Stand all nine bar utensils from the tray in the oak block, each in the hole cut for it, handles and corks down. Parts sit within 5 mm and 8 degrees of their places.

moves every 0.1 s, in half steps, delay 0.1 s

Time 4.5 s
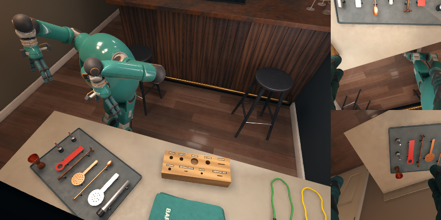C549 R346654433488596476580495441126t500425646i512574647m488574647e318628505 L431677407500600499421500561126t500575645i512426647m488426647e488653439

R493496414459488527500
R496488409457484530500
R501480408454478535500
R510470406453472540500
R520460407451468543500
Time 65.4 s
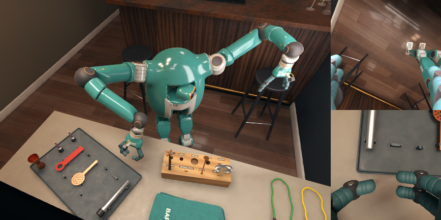C549 R451730367472592475414487550027t500477630i512522631m488521631e414641416 L646686453500600500402500479126t500575645i512426647m488426647e641645525

R368510471518514481500e433534553
R370512469516512481500e447542543
R371512470514508480500
R373516471511506481500
R377516471509504485500
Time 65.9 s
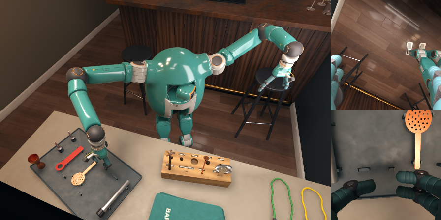C549 R412733359490599494419495559027t500477630i512522631m488521631e395652430 L646686453500600500402500479126t500575645i512426647m488426647e641645525

R391514472507502488500
R405514476504502489500
R422514482502502492500
R438512487502500497500
R455508490
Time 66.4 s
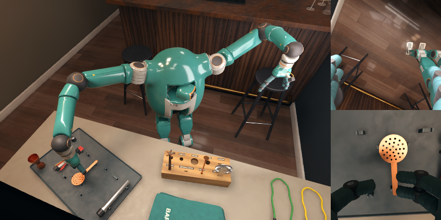C549 R388737354499600499420500560027t500477630i512522631m488521631e395658426 L646686453500600500402500479126t500575645i512426647m488426647e641645525

R469506493
R483504497
R494502499
R498500499
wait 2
R505514508
